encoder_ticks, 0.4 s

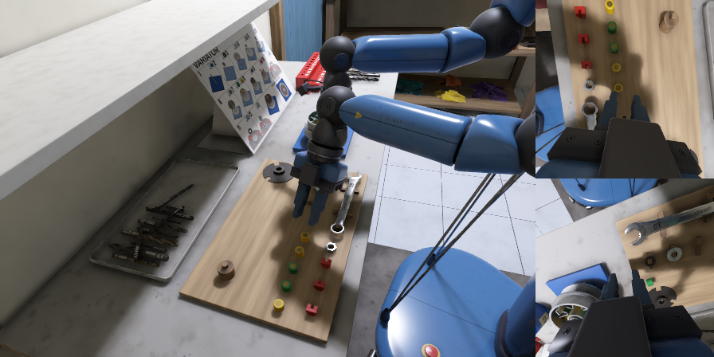R joints -35 14 81 0 -95 -149, 440 38 75, 0 0 -100, -7 100 0, 26. L joints -8 -8 99 -26 -90 95, 398 269 55, 8 43 -90, 100 -7 5, 27. Torso joints 710. Base. Camera 164 693 544, 47 -62 -62, -84 -54 -9
1647,2205,2967,2047,969,356,26,1956,1956,3171,1754,1028,3123,27,710,0,0,2048

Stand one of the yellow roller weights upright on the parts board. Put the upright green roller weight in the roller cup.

1625,2321,2788,2051,1037,245,26,1931,1946,3144,1649,1026,3120,27,710,0,0,2048
